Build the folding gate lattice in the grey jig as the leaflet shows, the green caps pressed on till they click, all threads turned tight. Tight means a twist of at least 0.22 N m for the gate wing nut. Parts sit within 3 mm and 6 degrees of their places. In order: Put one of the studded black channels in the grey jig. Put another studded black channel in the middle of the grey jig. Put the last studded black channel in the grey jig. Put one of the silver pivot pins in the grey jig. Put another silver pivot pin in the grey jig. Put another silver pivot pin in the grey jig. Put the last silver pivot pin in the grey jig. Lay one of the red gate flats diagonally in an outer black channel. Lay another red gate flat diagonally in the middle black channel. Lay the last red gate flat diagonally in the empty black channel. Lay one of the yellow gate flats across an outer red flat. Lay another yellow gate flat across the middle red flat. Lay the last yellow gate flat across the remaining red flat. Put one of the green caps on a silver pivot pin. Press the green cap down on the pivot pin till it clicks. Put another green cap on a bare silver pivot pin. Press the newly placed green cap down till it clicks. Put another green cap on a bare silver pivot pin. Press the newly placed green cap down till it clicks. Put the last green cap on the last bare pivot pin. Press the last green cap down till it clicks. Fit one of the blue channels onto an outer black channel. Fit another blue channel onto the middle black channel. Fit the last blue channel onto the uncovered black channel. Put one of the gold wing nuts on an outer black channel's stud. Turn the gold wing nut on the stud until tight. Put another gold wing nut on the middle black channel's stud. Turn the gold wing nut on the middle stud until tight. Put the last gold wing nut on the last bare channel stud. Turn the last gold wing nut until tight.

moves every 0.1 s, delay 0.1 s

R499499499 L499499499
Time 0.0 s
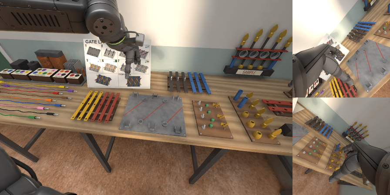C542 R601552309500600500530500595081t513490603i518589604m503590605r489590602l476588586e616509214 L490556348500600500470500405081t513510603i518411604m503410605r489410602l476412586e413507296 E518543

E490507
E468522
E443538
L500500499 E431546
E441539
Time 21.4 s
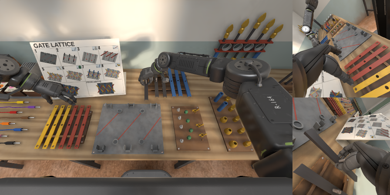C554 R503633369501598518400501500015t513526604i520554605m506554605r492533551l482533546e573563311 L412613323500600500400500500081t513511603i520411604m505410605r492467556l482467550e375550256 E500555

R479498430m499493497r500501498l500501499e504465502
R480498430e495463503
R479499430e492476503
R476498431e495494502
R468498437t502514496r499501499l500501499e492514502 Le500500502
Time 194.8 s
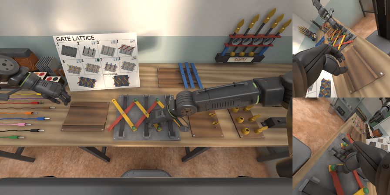C554 R513636307501600500400501501024t512520605i520557606m505556605r492535552l482533548e602560298 L412612324500600500400500500020t513477604i520444605m506444605r492466556l482467550e375551257 E500555

R500515500t502505500
Rt502506500r500500502
Rt502508500
Rt502509500
Rt502510500
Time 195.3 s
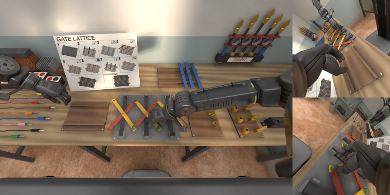C554 R513637307502600500400502501026t512518605i520557606m505556605r492534554l482533549e601561299 L412612324500600500400500500020t513477604i520444605m506444605r492466556l482467550e375551258 E500555

Rt503510499
Rt503511499
R501513499t503509499i499502500m501503500
R501506499t503509499
R501499501t503509499
R504493509t503509499m500501500
R509489520
R516489537502499502500l500500501e505485498
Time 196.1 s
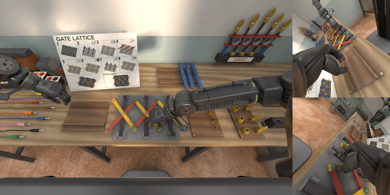C554 R513636307502600500400502501024t514521605i520558606m506559605r492534555l482533549e601560298 L412612324500600500400500500020t513477604i520444605m506444605r492466556l482467550e375550257 E500555

R522493550504499501500t499497500e504489498
R526497561506499501500t498494501e504498497
R528500566507499501500t498493501e503506497
R529501567507499501500e499513499
R529502567507499501500t499498500e496515501
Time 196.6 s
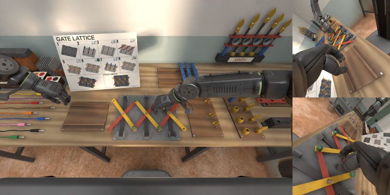C554 R520634324501600503400501500023t514523604i519558606m505559605r492534555l482533550e603557297 L412612324500600500400500500020t513477604i520444605m506444605r492466556l482467550e375550256 E500555

R529502567507499500500e491517504
R529502567507499500500e486515508
R529502566507499500500
R529502565507499500500
R526502561506499500500
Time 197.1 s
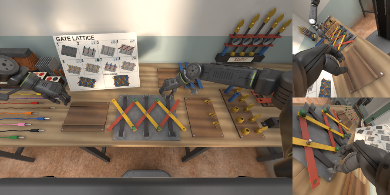C554 R531635351500599512400500498026t513520605i519558606m505559605r492534555l482533550e600563299 L412612323500600500400500500020t513477604i520444605m506444605r492466556l482467550e375551256 E500555

R523503553
R518505542
R514507530
R508506518
hold
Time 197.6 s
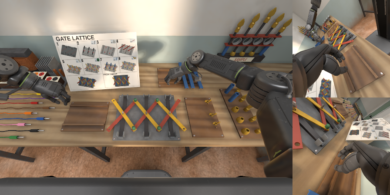C554 R540636374499599517400499497026t513520605i519558606m505559605r492534555l482533550e589569304 L412612323500600500400500500020t513477604i520444605m506444605r492466556l482467550e375550256 E500555

hold
hold
hold
hold
B503497500
B511488500
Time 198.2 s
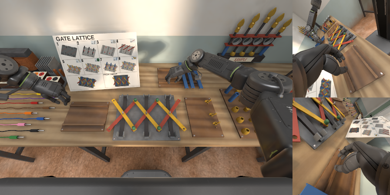C554 R541637376500598517400500497026t513520605i519558606m505559605r492534555l482533550e586570305 L412612323500600500400500500020t513477604i520444605m506444605r492466556l482467550e375550256 E500555

B522476500
B531466499
B535462499
B533464499
B526472500
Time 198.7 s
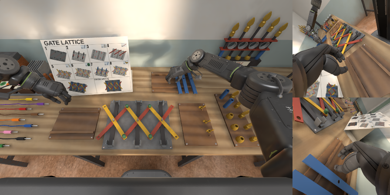C554 R542638376499598517400500497026t513520605i519558606m505559605r492534555l482533550e586571305 L413612324500600500400500500020t513477604i520444605m506444605r492466556l482467550e375550257 E500555

B515483500
hold
hold
L498500498500500500500
hold
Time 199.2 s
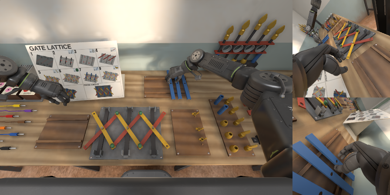C555 R541637375499598517400500497026t513520605i519558606m505559605r492534555l482533550e586570304 L412612322500600500400500500020t513477604i520444605m506444605r492466556l482467550e374550254 E500555

hold
hold
hold
hold
hold
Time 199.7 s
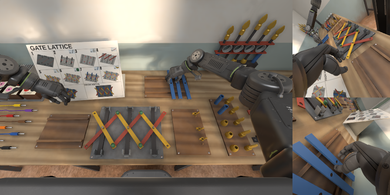C554 R541637376500598517400500497026t513520605i519558606m505559605r492534555l482533550e586570305 L412612323500600500400500500020t513477604i520444605m506444605r492466556l482467550e375550256 E500555

hold
hold
L501499499
hold
R501499498
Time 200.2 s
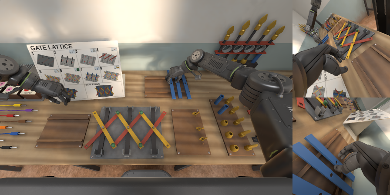C554 R541637376500598517400500497026t513520605i519558606m505559605r492534555l482533550e586570305 L412612323500600500400500500020t513477604i520444605m506444605r492466556l482467550e375550256 E500555

R500500499
R499502500
R498505501500500501500
R498509500
R499511500
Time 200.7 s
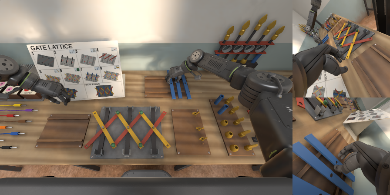C554 R541638376500598517400500497026t513520605i519558606m505559605r492534555l482533550e585571305 L412612323500600500400500500020t513477604i520444605m506444605r492466556l482467550e375550256 E500555

R500512499
R501510499
hold
R501503499
hold
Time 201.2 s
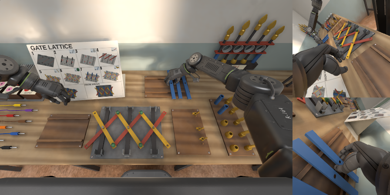C554 R541642377499599517400499497026t513520605i519558606m505559605r492534555l482533550e583574305 L412612323500600500400500500020t513477604i520444605m506444605r492466556l482467550e375550256 E500555

hold
hold
R500499500t500503500i500497500m500498500
R500499502t500506500i500494500m500495500
Ri500494500
Rt500505500i500494500m500495500
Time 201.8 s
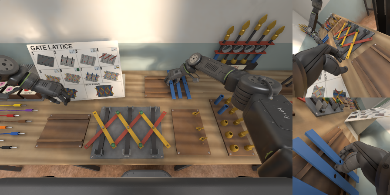C554 R540643377499598517400499497021t513522605i520556606m505557605r492534555l482533550e582574306 L412612323500600500400500500020t513477604i520444605m506444605r492466556l482467550e375550256 E500555

Rt500500499i500498500m500495500
R501499499t500504499i500497499m500499500
Rt501510497i500495498m500498498r500500499l500500498
R501497498t501516496i499493498m499496498r500500497l501500498
R499486497t501516495m499495497
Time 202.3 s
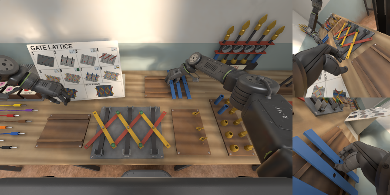C554 R541643378499598517400499497017t513524605i520553606m506553605r492534555l482533550e581574306 L412612323500600500400500500020t513477604i520444605m506444605r492466556l482467550e375550256 E500555

R496473494i499492498l501500498
R484467482t502514496i499491497m500493497r500500498
R472468467r500500498l500500498e530475493
R461477454500500500500r500500498l500500498e528476492
R455487446e520479495
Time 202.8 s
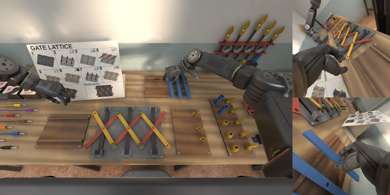C554 R536634374499598518400500497015t513525604i520553606m505554605r492534551l483533547e588569304 L412612323500600500400500500020t513477604i520444605m506444605r492466556l482467550e375550256 E500555

R451494443m500494498r500500498l500500498
R449498442
R449499442
R449499441499501501500r499501498l500501499
R449498442e482479512
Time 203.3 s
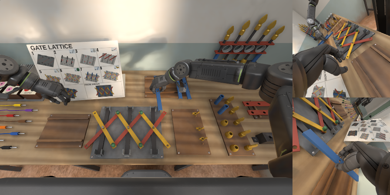C554 R516631351500598518400500498015t513525605i520552606m506553605r492534549l482533544e593561303 L412612323500600500400500500020t513477604i520444605m506444605r492466556l482467550e375550256 E500555

R450498441
R450498442
R450499442r500501499l500501499
R447499445
R444499450500501501500
